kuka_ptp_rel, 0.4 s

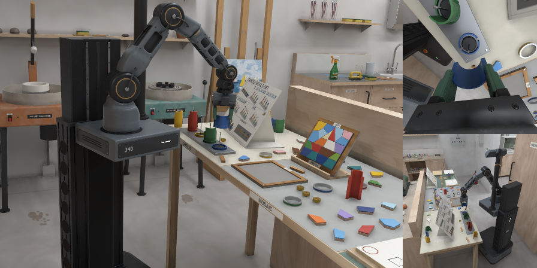R joints -73 28 107 1 46 -68, 190 419 1008, -1 -1 -100, 64 77 -2, 55. Torso joints 583. Base. Camera 1433 -913 1426, -69 67 -27, 69 72 5

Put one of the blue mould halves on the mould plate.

PTP_REL {A1 -0.18, A2 8.88, A3 0.01, A4 -0.20, A5 -9.23, A6 -16.95}
GRIP(44.4)
